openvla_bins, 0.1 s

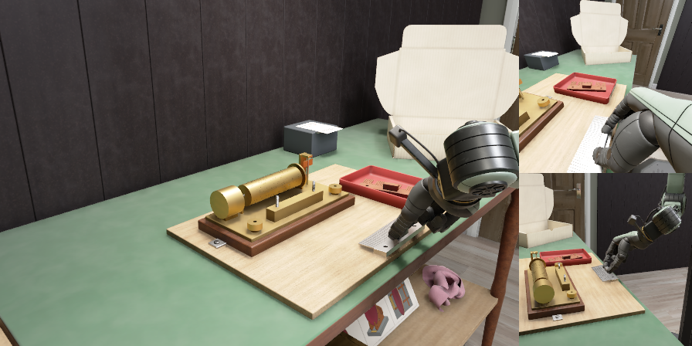R 247 91 754, -38 66 65, 71 -25 66, 13, tips 19 33 148, 20 78 150, 8 52 85, -13 49 75. Camera 386, 0 -94 -34

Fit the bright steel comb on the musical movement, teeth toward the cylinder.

128 117 124 128 128 128 0 128 128 128 128 128 128 128 128 128 128 128 128
